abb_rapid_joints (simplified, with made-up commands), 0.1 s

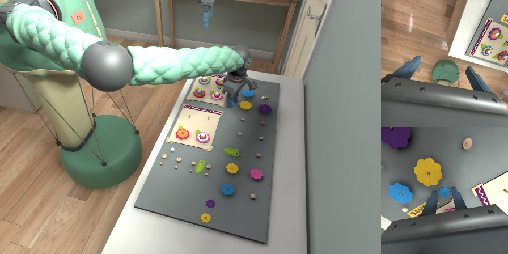R joints 100 35 -114 94 -83 71 81, 837 -158 23, 0 0 -100, -42 -91 0, 34. L joints 94 49 -84 119 -84 97 -110, 668 178 208, 0 0 -100, 0 -100 0, 110. Torso joints 580. Camera 839 -1006 739, -14 68 -72, 98 21 0
T_ROB_R: MoveAbsJ [100.1,35.4,-114.2,93.7,-83.0,70.8,80.5], v10, fine, tool0;
T_ROB_R: g_MoveTo 34.1;
T_ROB_L: MoveAbsJ [94.1,49.4,-83.9,118.5,-83.8,96.5,-110.3], v10, fine, tool0;
T_ROB_L: g_MoveTo 110.0;
Set_torso [579.9];

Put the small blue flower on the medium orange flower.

T_ROB_R: MoveAbsJ [100.1,35.5,-114.2,93.8,-83.0,70.8,80.6], v10, fine, tool0;
T_ROB_R: g_MoveTo 24.1;
